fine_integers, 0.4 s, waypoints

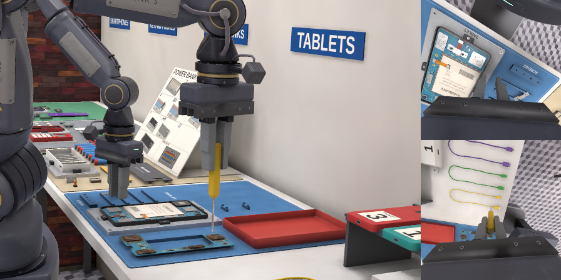R 348 -402 1075, 0 0 -100, -96 -27 0, 15. L 348 112 895, 0 0 -100, -41 91 0, 21. Base. Camera -86 -1355 1301, 40 90 -18, 92 -40 4
34780,-40190,107482,25036,-18978,42,1494,34765,11241,89500,6656,-30655,-3,2124,0,0,0

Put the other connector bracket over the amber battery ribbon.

34767,-40176,107499,25033,-18976,46,0,36237,19941,89468,13365,-28446,-22,2124,-6,5,1
